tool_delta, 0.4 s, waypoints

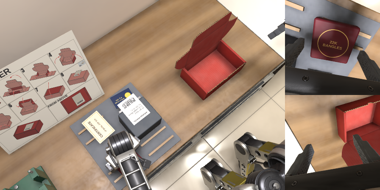R 500 858 614, -42 91 -2, -67 -33 -66, 79. L -54 998 181, 0 100 0, -69 0 -72, 107. Camera 1059, 1 92 39, 100 -1 0

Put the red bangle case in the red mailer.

R499501501501499500500 L499501531
